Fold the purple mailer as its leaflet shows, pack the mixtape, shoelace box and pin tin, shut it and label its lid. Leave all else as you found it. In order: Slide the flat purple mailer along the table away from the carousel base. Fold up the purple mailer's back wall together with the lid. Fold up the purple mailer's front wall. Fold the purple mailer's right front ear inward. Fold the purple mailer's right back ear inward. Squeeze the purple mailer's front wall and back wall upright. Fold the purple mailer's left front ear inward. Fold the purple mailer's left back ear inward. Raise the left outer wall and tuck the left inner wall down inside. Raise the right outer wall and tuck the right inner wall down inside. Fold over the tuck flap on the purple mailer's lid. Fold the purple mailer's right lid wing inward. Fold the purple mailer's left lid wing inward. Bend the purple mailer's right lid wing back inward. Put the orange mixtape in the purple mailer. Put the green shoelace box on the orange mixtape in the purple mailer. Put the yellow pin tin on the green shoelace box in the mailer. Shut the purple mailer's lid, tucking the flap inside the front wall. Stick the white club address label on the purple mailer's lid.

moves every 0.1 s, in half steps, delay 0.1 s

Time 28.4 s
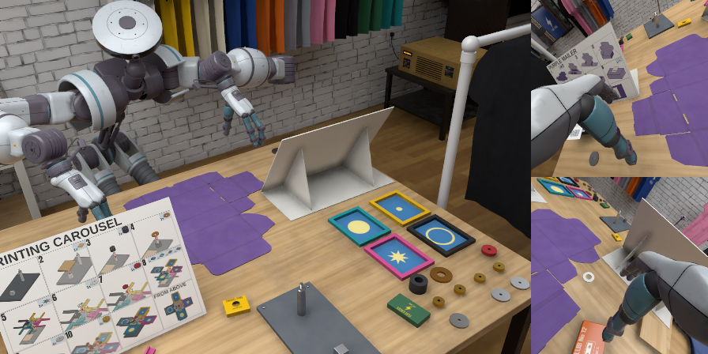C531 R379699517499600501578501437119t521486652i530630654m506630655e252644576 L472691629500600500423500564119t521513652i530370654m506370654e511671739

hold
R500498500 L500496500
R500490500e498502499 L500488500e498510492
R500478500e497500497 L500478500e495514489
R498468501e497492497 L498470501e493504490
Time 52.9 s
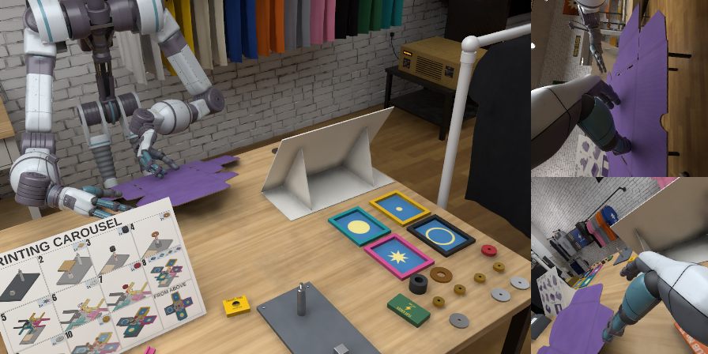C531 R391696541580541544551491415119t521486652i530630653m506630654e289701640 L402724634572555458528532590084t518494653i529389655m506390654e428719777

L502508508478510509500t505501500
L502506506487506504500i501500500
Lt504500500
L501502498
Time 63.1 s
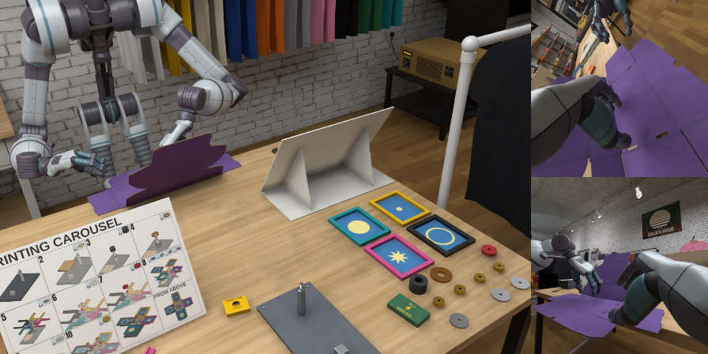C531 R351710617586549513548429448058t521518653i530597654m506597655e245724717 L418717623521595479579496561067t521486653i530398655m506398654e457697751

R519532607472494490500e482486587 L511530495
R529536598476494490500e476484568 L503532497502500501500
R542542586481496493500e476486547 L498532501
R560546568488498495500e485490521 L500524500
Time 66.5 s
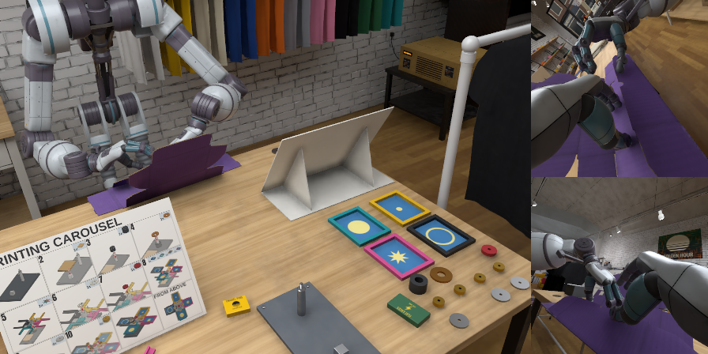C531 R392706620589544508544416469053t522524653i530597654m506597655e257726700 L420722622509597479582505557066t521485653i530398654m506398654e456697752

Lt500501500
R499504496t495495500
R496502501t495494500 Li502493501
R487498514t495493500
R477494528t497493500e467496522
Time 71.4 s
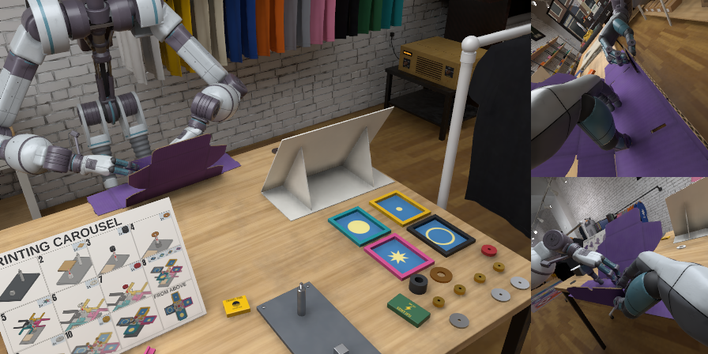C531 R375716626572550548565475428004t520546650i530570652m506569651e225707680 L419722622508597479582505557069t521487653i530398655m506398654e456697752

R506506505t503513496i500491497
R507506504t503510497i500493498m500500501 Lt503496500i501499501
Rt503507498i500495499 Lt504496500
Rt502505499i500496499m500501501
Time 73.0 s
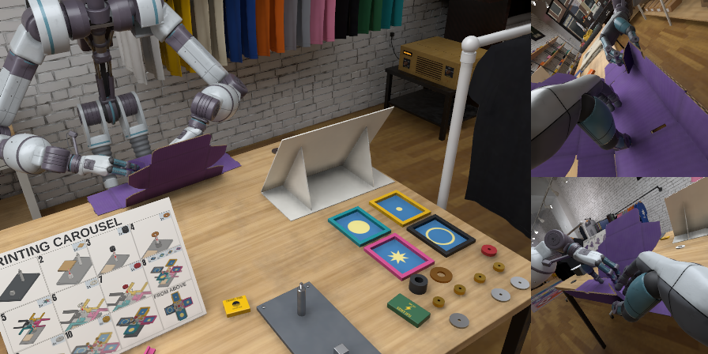C531 R373716626572550548565475428037t521529653i530588654m506584654e224706680 L419722622508597479582505557068t521486653i530398655m506398654e456697752

R503506495t501489500i499521499m500513500
Ri500506500 Lt505495500i501502500
Rt500497500i501496500
Ri501492501 Lt505494500
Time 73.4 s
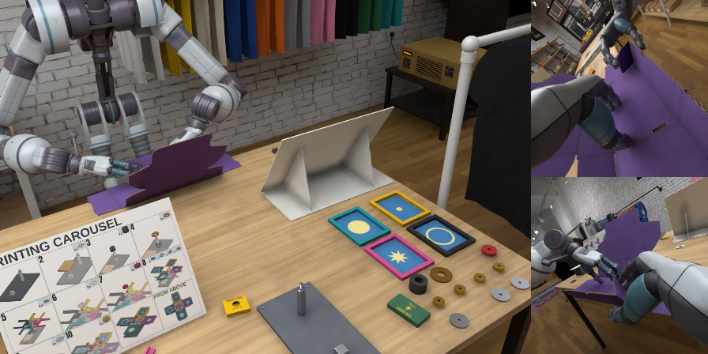C531 R374716625572550548565475428061t522519653i529602654m506597654e224706680 L419722622508597479582505557068t521486653i530397655m506398654e456697752

Ri500494501
hold
Ri500497500 Li501503500
R496504495i500498500
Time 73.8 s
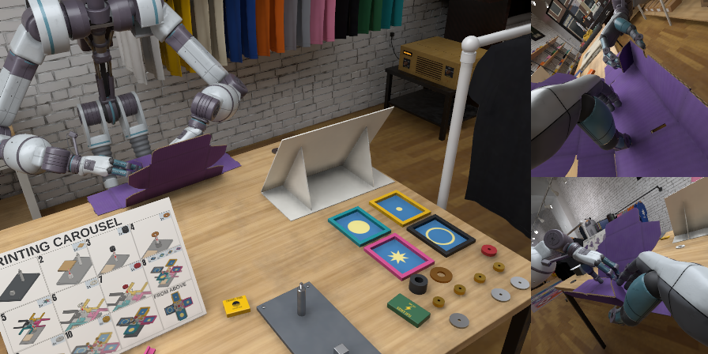C531 R374716625572550548565475428058t521519653i530597655m506597654e224706680 L420722622509597479582505557068t521486653i530397654m506398654e456697752

R486504489 Li501504501
R473502481i500501500
R460502470
R453502460
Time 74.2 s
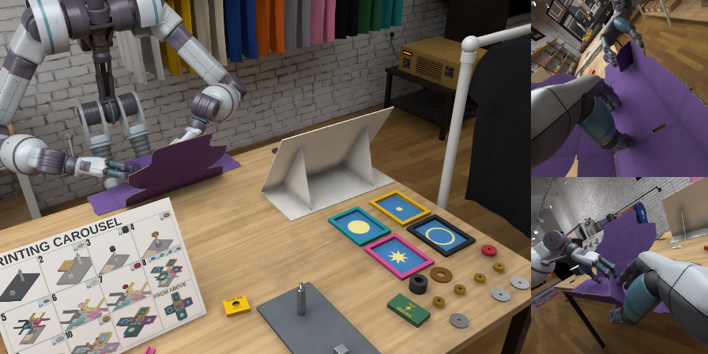C531 R368716622572551548565475428058t521519653i530596655m506597654e221705681 L419722622508597479582506557068t521486653i530398655m506398654e456697752

R455500447502502501500 Li501504500
R467500431507502502500
R484498411511504503500 Lt504494500
R501498398514506504500e527490438
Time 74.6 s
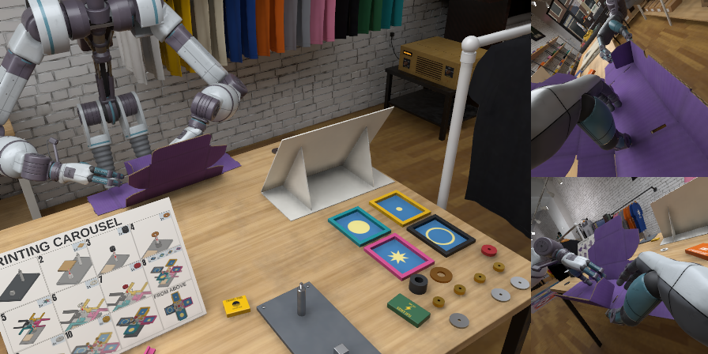C531 R360716608572549549564479426058t521519653i530597655m506597654e221702676 L419722622508597479582505557067t521486653i530398655m506398654e456697752

R517498395514508504500e540490430
R532502397516510506500
R545504399516510506500
R552508401516510506500 Li501504500
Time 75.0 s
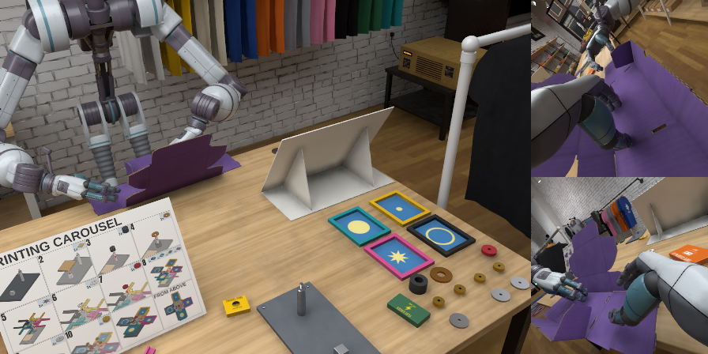C531 R366715586574545551560490421058t521519653i530597655m506597654e232701661 L419722622508597479582505557067t521486653i530398655m506398654e456697752

R557510402516510506500 Lt504493500
R560510407516510506500 Li501505500
R567510418514510506500
R574512441512508507500
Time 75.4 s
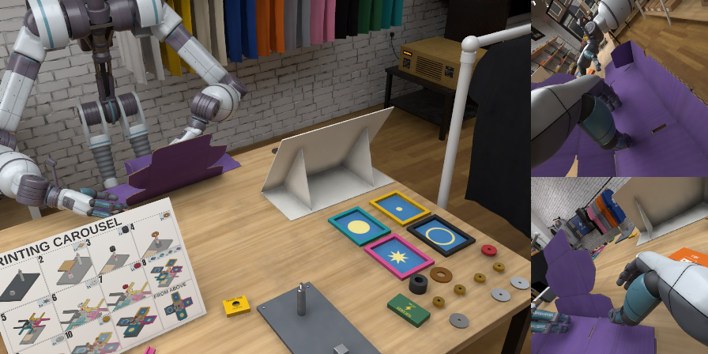C531 R377716569575541552556501417058t521519653i530597655m506597654e245700650 L419722622509597479582505557067t521486653i530398654m506398654e456697752

R576512473509508503500 Li501505501
R560512505505506503500
R524512532e488506510
R490508543
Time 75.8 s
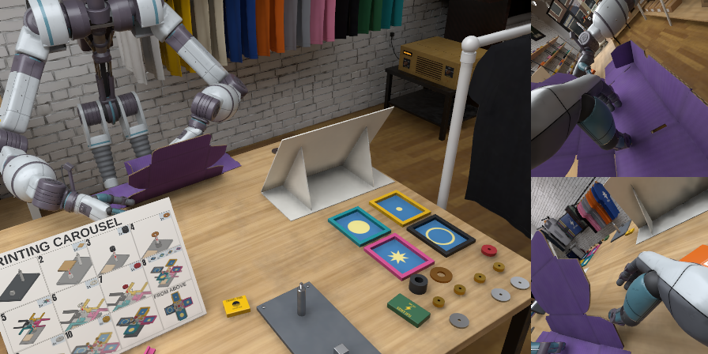C531 R390718567576540551553507416058t521519653i530597655m506597654e257700644 L420722622508597479582506557067t522485653i530398655m506398654e456697752

R470506548 Li500506500
R473498550
R484494553500502500500
R502492556502504499500
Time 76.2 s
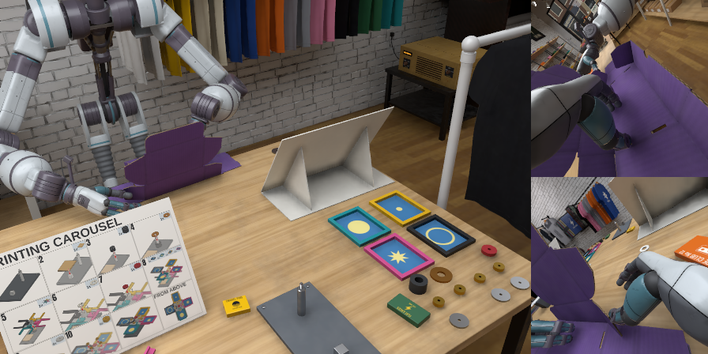C531 R384717578577541550552507415057t521520653i530597655m506597654e246701650 L419722622508597479582506557067t521486653i530398655m506398654e456697752

R516494554502506499500t500498501
R527496548500506500500t501502501i500497500m500498501
R531498541t501505501i500493500m500495501
R531500535t501509500i500490500m500491500
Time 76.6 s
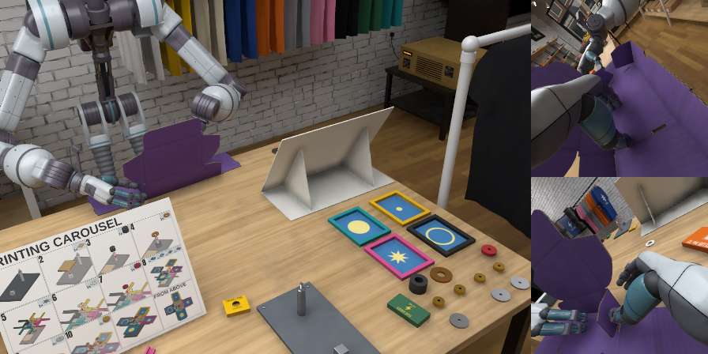C531 R389715589578541547549507413052t521522654i530594655m506595655e242702654 L419722622508597479582506557067t521486653i530398655m506398654e456697752

R527504528502500499500t500510500i500489500m500489500
R521504521t500511500i500489500m500489500
R517504509500498500500t500511500i500499500m500489500
R517504501500496500500t501504500m500494500
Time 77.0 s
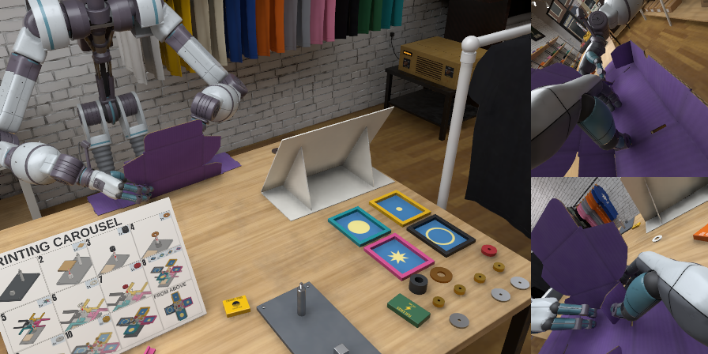C531 R393715594578540547549507413031t521532654i530584655m506583655e243704656 L419722622508597479582506557067t521486653i530398655m506398654e456697752

R515504495500496500500t501497499m500494499 Li501506499
R515506494500496500500t501507497i500491498m500497498
R515506494500494500500t502519495i500484497m500496498 Lt504492500
R513504494t503529491i500479494m500494497 Li501506500
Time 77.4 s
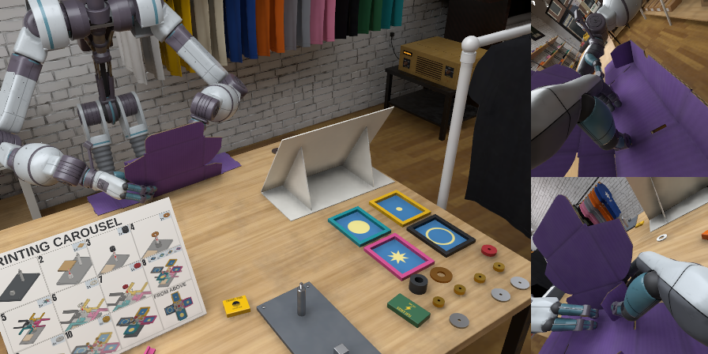C531 R395716593577540549551507415023t521537652i530582654m506578654e246704654 L419722622509597479582505557068t521486653i530398654m506398654e456697752

R510504493t502522493i500484495
R508504493i500488496m500495498
R510504493t500511496
R510504493m500498500 Li501507501
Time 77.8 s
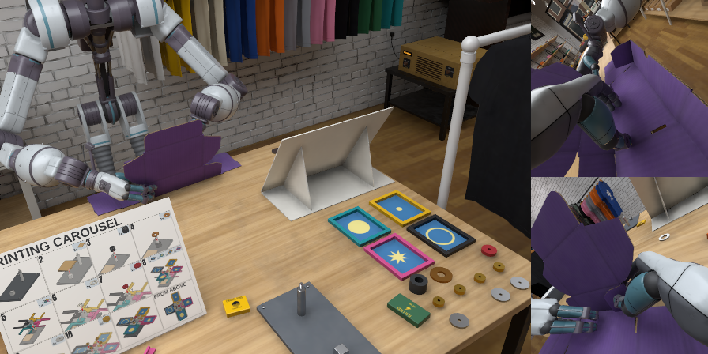C531 R397716592576540550552507415002t523550650i530573653m506571651e249704653 L419722622509597479582505557068t522486653i530398654m506398654e456697752

R510504493t500510497i499489497
R511504495t500508498i499490497m500499501
Rt499506499i500492498m500500501
Rt499504499i500494498m500501501
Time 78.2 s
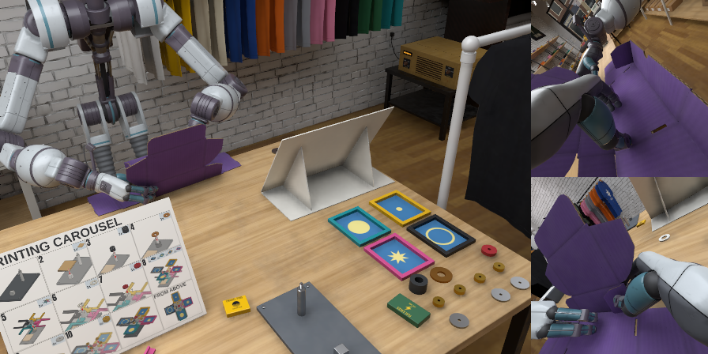C531 R398716591576540550552507415002t522549650i529573653m506570652e250704652 L419722622509597479582505557068t522486653i530399655m506398654e456697752

Rt499501500i500495499m500502501
R508504500t498499500i500497499m500503501 Lt503491500
Rt498497501m500503501 Li501506500
R506504498t499499500i500499499m500501500
R501504496t501502499i500501500m500499499 Lt503491500
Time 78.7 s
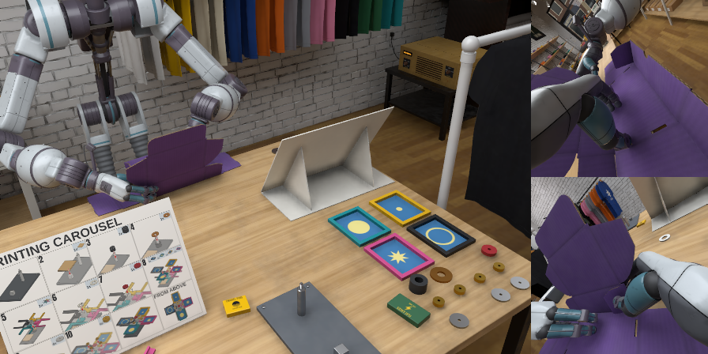C531 R398716591576540550552507415006t521546651i529573653m506573653e250704652 L419722622508597479582505558067t522486653i530398655m506398654e456697752

R494504493t501502499
R486504487
R480502481t500500499i500501500m500501500
R470504476t500499500i500501500
